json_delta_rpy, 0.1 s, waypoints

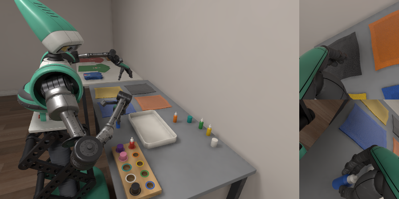R 310 -118 903, 0 -1 -100, 4 100 -1, 18, tips 15 29 124, 23 61 126, 6 62 126, -10 42 56, -22 42 51. L 499 324 1014, 1 -1 -100, -97 -26 0, 96, tips 15 12 123, 21 -106 124, 4 -106 125, -13 -107 122, -28 -104 102. Base. Camera 103 -945 1446, 40 81 -43, 90 -42 5

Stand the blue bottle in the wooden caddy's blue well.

{"right": {"position": {"x": 27.3, "y": -37.0, "z": 22.8}, "rotation": {"roll": -0.2, "pitch": 0.4, "yaw": -5.4}, "grip": 0.04, "thumb": {"thumb_x": 0.2, "thumb_y": 11.0, "thumb_z": -2.3}, "index": {"index_x": -1.0, "index_y": -5.7, "index_z": -1.5}, "middle": {"middle_x": -0.1, "middle_y": -6.0, "middle_z": -2.1}, "ring": {"ring_x": -0.4, "ring_y": 0.3, "ring_z": -0.4}, "little": {"little_x": 0.3, "little_y": 0.1, "little_z": -0.4}}, "left": {"position": {"x": 0.0, "y": -0.4, "z": 0.2}, "rotation": {"roll": 0.0, "pitch": 0.0, "yaw": -0.3}}}
